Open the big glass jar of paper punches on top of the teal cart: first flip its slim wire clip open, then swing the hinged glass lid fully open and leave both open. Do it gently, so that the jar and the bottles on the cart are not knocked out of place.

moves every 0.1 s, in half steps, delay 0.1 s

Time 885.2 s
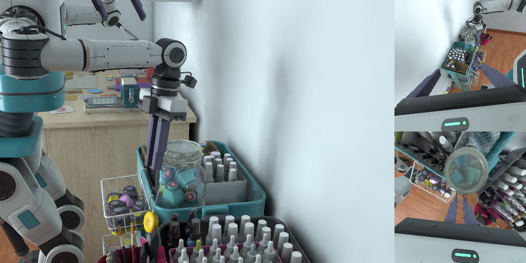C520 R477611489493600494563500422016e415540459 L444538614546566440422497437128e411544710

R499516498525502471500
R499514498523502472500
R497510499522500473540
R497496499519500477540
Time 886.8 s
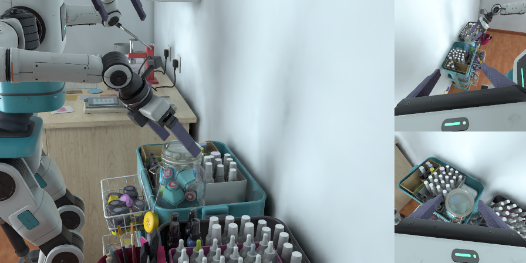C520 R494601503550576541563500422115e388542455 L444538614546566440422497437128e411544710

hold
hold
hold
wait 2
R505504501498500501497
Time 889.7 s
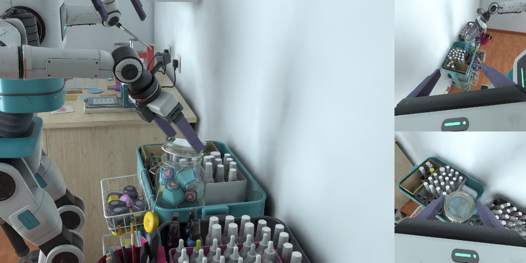C520 R497598505546579540564501423098e395541455 L444538614546566440422497437128e411544710

R525470518495502503500
R529476522495502503500
R530482524493502504500
R531488526493500504500
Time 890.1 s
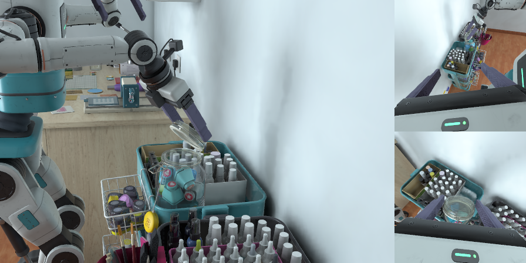C520 R502592509543582537563501422098e405540456 L444538614546566440422497437128e411544710

R532494527493500504500
R532502527495500503500
R531510526495500503500
R529514525493500504500e543492519
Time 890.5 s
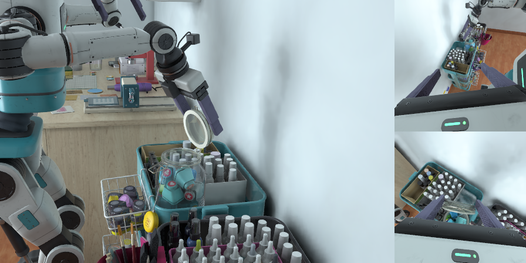C520 R509592515539585534563501422098e416539460 L444538614546566440422497437128e411544710

R524518521493500504500e538492517
R519522517495500503500e530494515
R514522512497500502500
R510518508497500502500
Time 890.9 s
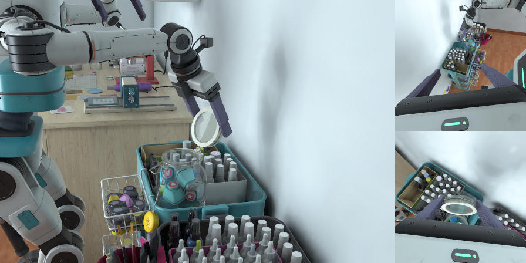C520 R515595519537588530563501422098e424538463 L444538614546566440422497437128e411544710

R503512505
R498506501497498499500
hold
hold
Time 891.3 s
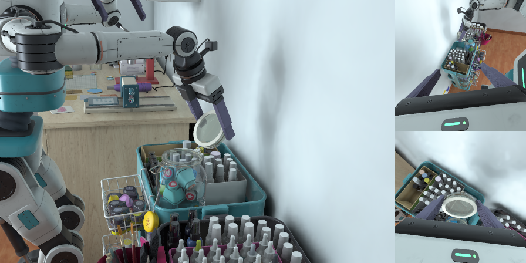C520 R516597520536588530563501422098e425538464 L444538614546566440422497437128e411544710

hold
hold
R499504498498498501514
hold
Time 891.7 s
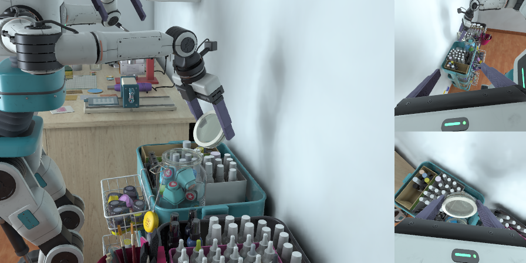C520 R516597520536588530563501422098e426538464 L444538614546566440422497437128e411544710

hold
hold
R497498499499500498516
R493484495501500497500
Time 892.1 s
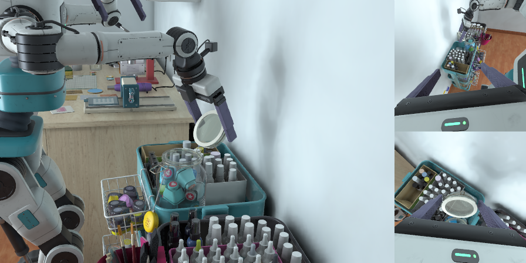C520 R515598520535589529563500423122e425538464 L444538614546566440422497437128e411544710

R488464488504500495500
R476444479506500494500
R462430471506500494500
R448428459506500494500
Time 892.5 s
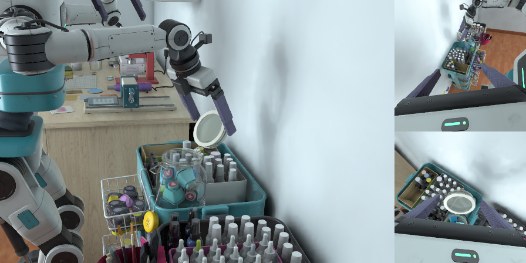C520 R511588516539586532563500422128e417538460 L444538614546566440422497437128e411544710

R437436449506500494500
R434448446506500494500
R435462448506500494500e420526489
R447476457
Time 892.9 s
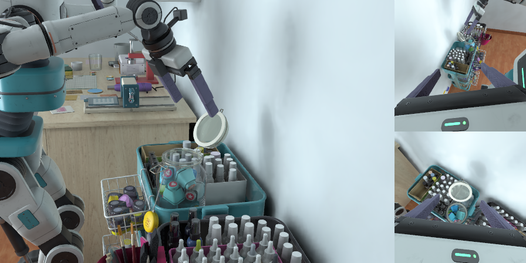C520 R498575505544583535563500422128e399541455 L444538614546566440422497437128e411544710

R461486469502498499500
R478494483
hold
R500500500
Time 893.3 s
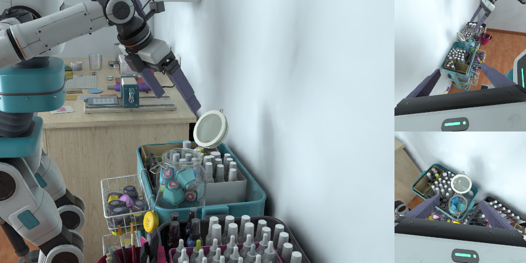C520 R490572499545582537563500423128e393543455 L444538614546566440422497437128e411544710

hold
hold
hold
hold
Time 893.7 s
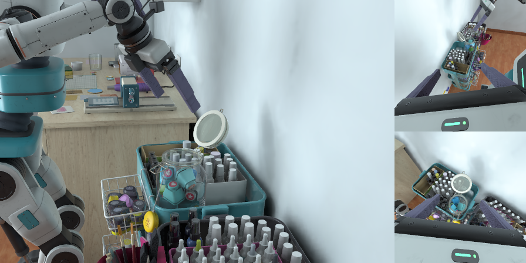C520 R490572500544582537563500423128e393543455 L444538614546566440422497437128e411544710

hold
hold
hold
hold
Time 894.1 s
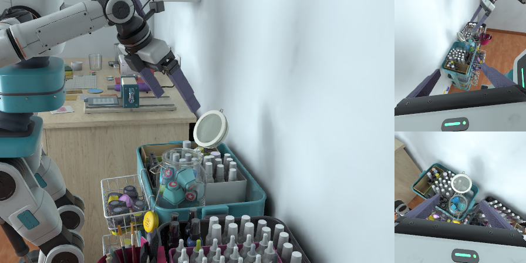C520 R490572500544582536563500423128e393543455 L444538614546566440422497437128e411544710

hold
hold
hold
hold
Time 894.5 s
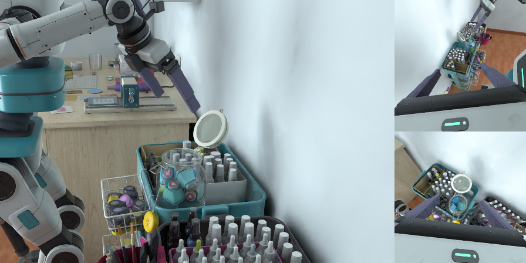C520 R490572500544582536563500423128e393543455 L444538614546566440422497437128e411544710

done
